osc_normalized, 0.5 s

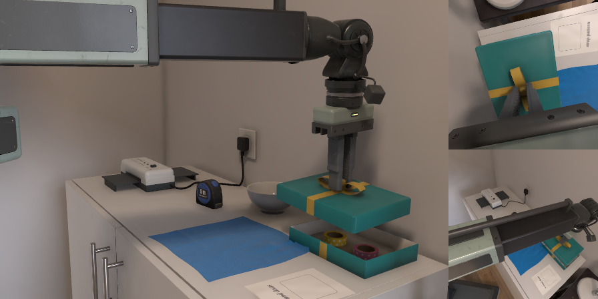R 673 411 135, 1 8 -100, -69 -73 -6, 16. Camera 638 -398 330, -22 96 -17, 97 23 0

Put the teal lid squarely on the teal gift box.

[0.103, -0.038, 0.001, 0.000, 0.000, 0.000, 0.78]
